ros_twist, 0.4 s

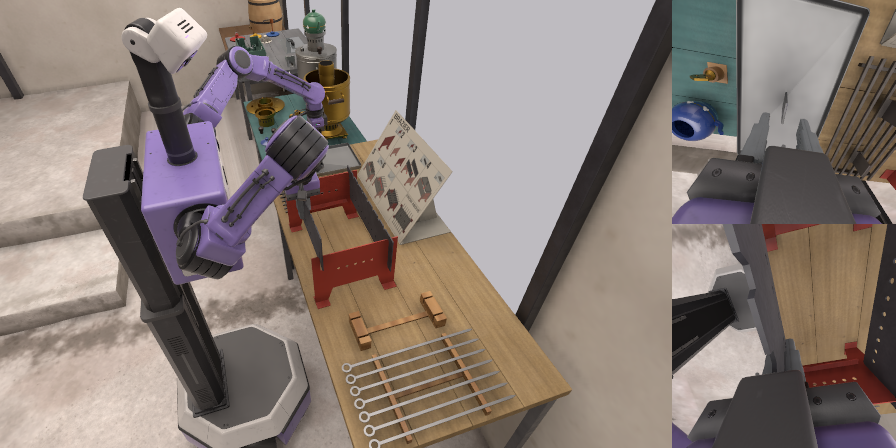R 326 20 206, 0 0 -100, 100 0 0, 7. L 504 551 103, 0 0 -100, -2 -100 0, 40. Base. Camera 163 -889 991, 20 71 -67, 95 -30 -3

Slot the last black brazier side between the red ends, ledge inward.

right_twist: {linear: {x: -0.001, y: 0.000, z: -0.033}, angular: {x: 0.00, y: 0.00, z: 0.00}}
right_gripper: {position: 0.000}
left_twist: {linear: {x: 0.000, y: 0.000, z: 0.000}, angular: {x: 0.00, y: 0.00, z: 0.00}}
left_gripper: {position: 0.040}
cmd_vel: {linear: {x: 0.000, y: 0.000}, angular: {z: 0.000}}
